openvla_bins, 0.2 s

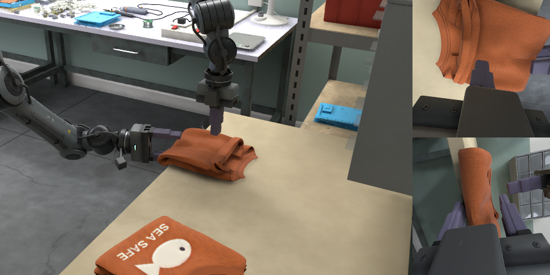R -81 24 1232, 99 9 -8, 4 -88 -47, 58. L 25 -21 1166, -4 91 41, -92 -19 35, 0. Base. Camera 1366, 4 -88 -47

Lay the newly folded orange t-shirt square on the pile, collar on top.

130 128 128 128 128 128 156 128 128 128 128 128 128 0 128 128 128
